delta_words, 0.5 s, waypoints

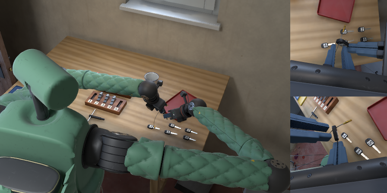R 117 1236 1216, -63 66 40, 73 34 60, 1. L 81 1209 1234, 29 91 31, 73 0 -68, 16. Camera 1378, 0 67 74, 100 -1 0

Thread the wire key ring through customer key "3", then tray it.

R right 0 tipaway 0 close 1 L left 6 up 27 near 6 tipaway 0 open 11
